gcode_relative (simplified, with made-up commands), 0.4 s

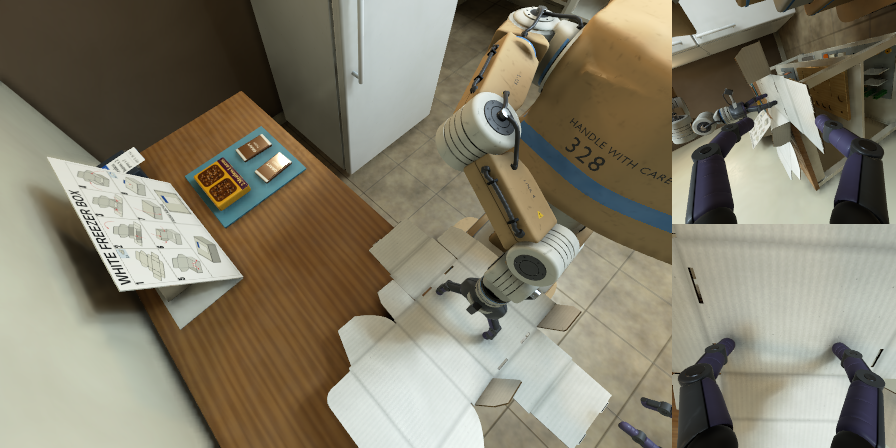R 402 -17 837, 9 0 -100, 3 100 0, 116, tips 0 -66 146, 0 66 146. L 343 309 881, 6 -93 -37, 31 37 -88, 72, tips 0 45 146, 0 -44 147. Base. Camera 667 -76 1574, -25 -38 -89, -73 67 -8

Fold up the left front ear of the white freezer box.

T1 G91 G1 X0.0 Y0.0 Z0.0 A0.0 B0.0 C0.0 S114.6
T1 M100 (thumb) 0.0 -0.3 1.1
T2 G91 G1 X3.8 Y-4.3 Z18.3 A3.5 B-8.9 C-6.7 S90.2
T2 M100 (thumb) 0.0 7.4 0.1
T2 M100 (index) 0.0 -8.1 0.1
